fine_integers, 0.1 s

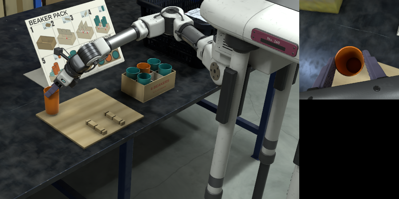R 767 339 891, 54 35 -76, 55 -84 0, 54. Camera -577 1232 1842, 59 -62 -52, -70 -71 6
76664,33867,89112,-26618,-7930,-9761,5365

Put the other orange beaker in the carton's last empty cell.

76506,33169,93113,-26623,-7925,-9755,4881
